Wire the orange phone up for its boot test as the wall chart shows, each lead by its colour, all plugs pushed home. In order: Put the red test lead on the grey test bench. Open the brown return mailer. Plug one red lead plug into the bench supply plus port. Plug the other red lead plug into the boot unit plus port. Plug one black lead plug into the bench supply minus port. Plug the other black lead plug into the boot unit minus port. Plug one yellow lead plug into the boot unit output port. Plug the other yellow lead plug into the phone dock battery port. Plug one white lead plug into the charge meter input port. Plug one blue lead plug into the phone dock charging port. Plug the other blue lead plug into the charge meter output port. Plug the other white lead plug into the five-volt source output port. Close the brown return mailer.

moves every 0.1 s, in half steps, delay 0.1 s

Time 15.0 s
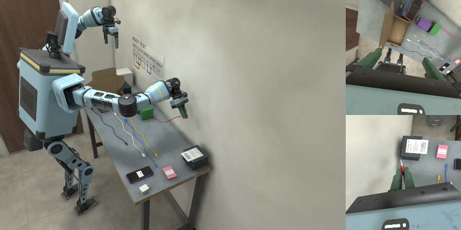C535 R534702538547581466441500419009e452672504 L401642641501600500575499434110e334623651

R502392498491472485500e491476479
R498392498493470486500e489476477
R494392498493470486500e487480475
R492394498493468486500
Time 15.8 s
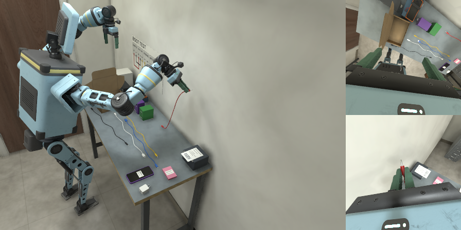C535 R530658537575565487484500401009e447666495 L401642641501600499575499433110e334624651

R451428485501456490500
R443438481501454490500
R437446476502452492500
R431450474502450494500
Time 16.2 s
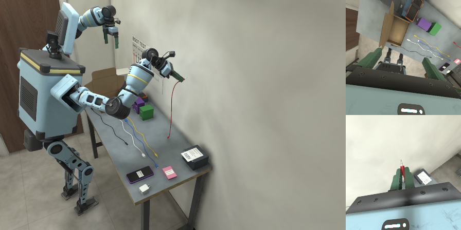C535 R518640532580557518522500402009e441669484 L401642641501600499575499433110e334624651

R426458471502450496500
R420466469504450496500
R416476465504450498500
R416484463502452500500
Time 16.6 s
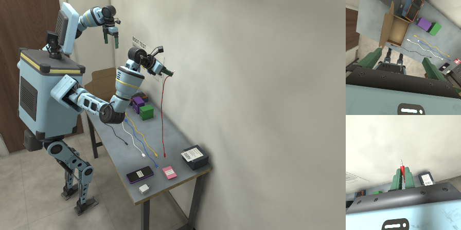C535 R501631525570553547556500417009e436672477 L401642641501600499575499433110e334624651

R430492468500462500500
R446498473500470502500
R451500477500474502500
R453500477500474502500
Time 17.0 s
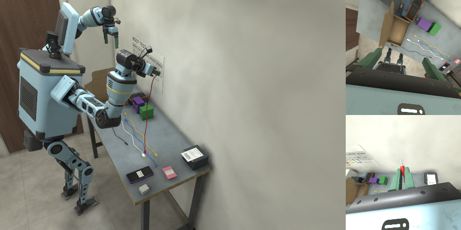C535 R486630518555553565576500436009e433674474 L401642641501600499575499433110e334624651

R453500477500476502500
R457500477500478500500
R471500484500484500500
R484500493500492502500
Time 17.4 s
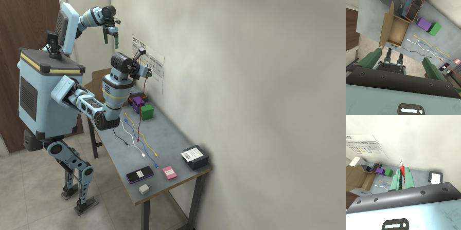C535 R476630513543553573586499450009e432675473 L401642641501600500575499433110e334624651

R494500500
hold
R500500500
hold
